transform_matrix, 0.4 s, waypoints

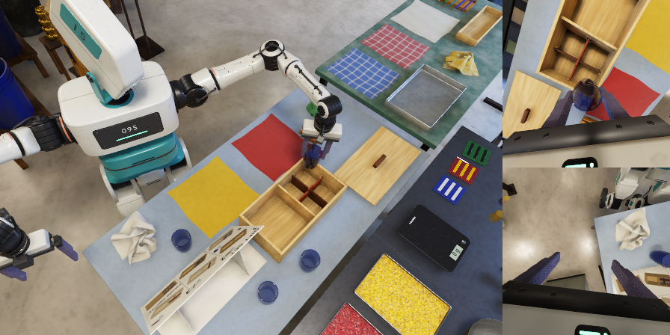R 420 -335 244, 0 0 -100, 0 100 0, 128. L 359 591 194, -1 0 -100, -55 -83 1, 65. Base. Camera 899 41 1211, -48 25 -84, 42 91 4
right matrix: -1.000 0.000 0.001 0.420 0.000 1.000 -0.001 -0.335 -0.001 -0.001 -1.000 0.244; gripper: 0.128
left matrix: 0.832 -0.555 -0.011 0.359 -0.555 -0.832 0.001 0.591 -0.009 0.005 -1.000 0.194; gripper: 0.065
base: 0.000 0.000 0.000

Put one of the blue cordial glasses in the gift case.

right matrix: -1.000 0.000 0.000 0.419 0.000 1.000 0.000 -0.336 0.000 0.000 -1.000 0.244
left matrix: 0.831 -0.557 -0.002 0.376 -0.557 -0.831 0.001 0.585 -0.002 0.000 -1.000 0.163; gripper: 0.061
